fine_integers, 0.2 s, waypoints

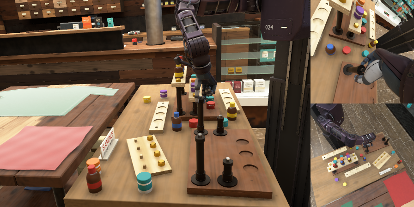R 462 -57 157, 30 10 -95, -89 -32 -31, 21, tips 13 16 104, 12 62 105, 5 37 62, -8 34 55, -18 32 50. Base. Camera 1058 610 477, -48 -81 -34, -84 54 -7
46185,-5673,15672,-23445,16540,-2698,2063,1310,1629,10402,1231,6230,10513,512,3672,6211,-847,3367,5539,-1813,3246,5040,0,0,0

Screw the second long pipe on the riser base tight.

46145,-5596,15663,-24723,14312,-2307,1970,1344,1645,10401,1226,6125,10507,493,3697,6197,-856,3452,5403,-1771,3293,5008,10,-41,0
